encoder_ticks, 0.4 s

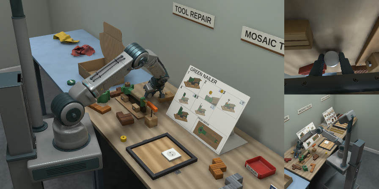R joints -17 61 22 77 25 37 85, 565 436 21, -12 57 -81, -98 -21 0, 34. Torso joints 561. Base. Camera -5 -1241 980, 26 84 -48, 95 -30 0
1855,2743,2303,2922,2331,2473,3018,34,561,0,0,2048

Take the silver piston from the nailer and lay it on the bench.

1853,2742,2298,2920,2327,2480,3020,60,560,0,0,2048
